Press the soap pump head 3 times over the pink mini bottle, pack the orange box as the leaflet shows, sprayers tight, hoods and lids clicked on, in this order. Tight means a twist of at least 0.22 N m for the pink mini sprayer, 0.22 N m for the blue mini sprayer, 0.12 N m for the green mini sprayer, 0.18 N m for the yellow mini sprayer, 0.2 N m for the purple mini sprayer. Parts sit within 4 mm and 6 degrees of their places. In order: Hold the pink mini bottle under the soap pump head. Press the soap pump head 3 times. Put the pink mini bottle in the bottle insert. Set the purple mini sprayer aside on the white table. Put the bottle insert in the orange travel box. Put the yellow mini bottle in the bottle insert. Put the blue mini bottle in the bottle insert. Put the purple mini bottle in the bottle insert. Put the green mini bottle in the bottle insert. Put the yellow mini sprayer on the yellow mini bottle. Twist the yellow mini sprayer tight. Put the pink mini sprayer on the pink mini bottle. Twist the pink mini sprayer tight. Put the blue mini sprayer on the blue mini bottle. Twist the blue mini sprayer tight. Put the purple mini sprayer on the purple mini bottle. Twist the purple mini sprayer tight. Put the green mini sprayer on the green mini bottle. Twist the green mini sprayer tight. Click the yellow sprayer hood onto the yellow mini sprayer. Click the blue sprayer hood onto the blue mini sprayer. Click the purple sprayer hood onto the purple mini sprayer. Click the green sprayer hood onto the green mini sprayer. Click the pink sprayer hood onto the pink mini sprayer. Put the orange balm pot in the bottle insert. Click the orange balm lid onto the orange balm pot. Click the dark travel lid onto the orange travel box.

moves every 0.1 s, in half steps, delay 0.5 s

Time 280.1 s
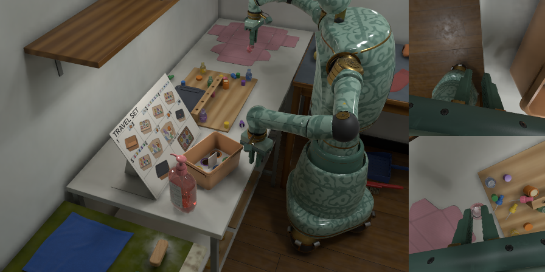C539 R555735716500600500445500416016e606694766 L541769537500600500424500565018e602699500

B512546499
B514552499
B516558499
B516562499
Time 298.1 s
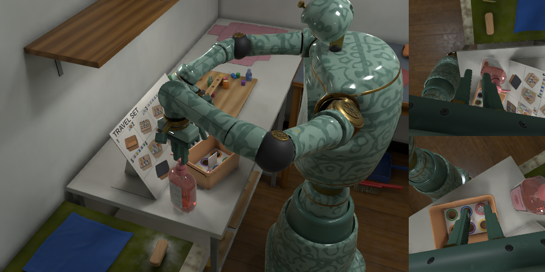C539 R498728526531590471435498424025e528679598 L478701469500600500423500563018e535656425

B502498504
B506493514
B511486527
B516481537
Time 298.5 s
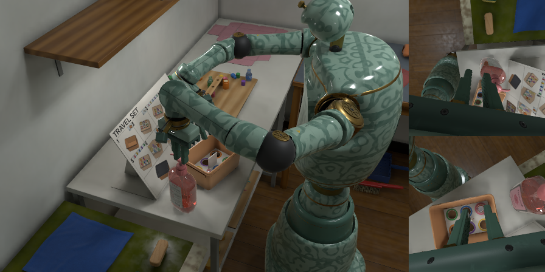C539 R498728526531591471435498424025e528679598 L478701469500600500423500563018e535656425

B519477545
B521475549
B521475550
B520476546
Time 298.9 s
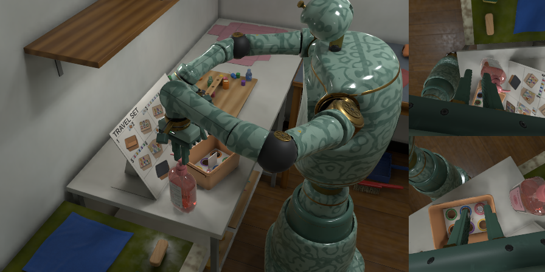C539 R498727525531591472436498423025e526679598 L479700467500600500421500562018e536656425

B517479539
B512485529
B507491517
hold
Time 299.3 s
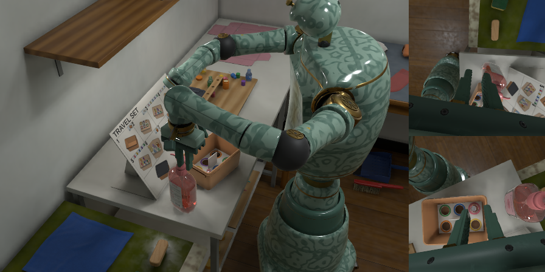C539 R493728521535591476447498415025e512679596 L482700461500600500414500551018e545656426

hold
hold
hold
hold
